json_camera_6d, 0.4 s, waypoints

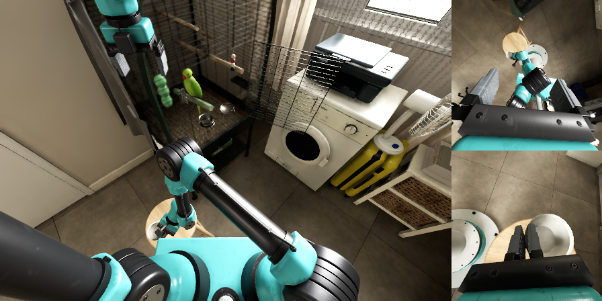R -316 424 849, -54 82 19, -83 -55 -1, 9. L -217 -217 450, 0 59 81, 100 -1 0, 94. Camera 1492, 0 -59 -81
{"right": {"position": [-0.316, 0.424, 0.849], "rotation": [-0.093, 0.163, -0.982, -0.834, -0.552, -0.013], "gripper": 0.009}, "left": {"position": [-0.217, -0.217, 0.450], "rotation": [-0.007, -0.807, 0.590, 1.000, -0.006, 0.004], "gripper": 0.094}}

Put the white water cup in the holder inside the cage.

{"right": {"position": [-0.306, 0.413, 0.850], "rotation": [-0.111, 0.159, -0.981, -0.815, -0.580, -0.002], "gripper": 0.000}, "left": {"position": [-0.217, -0.217, 0.450], "rotation": [-0.006, -0.807, 0.590, 1.000, -0.005, 0.003], "gripper": 0.094}}
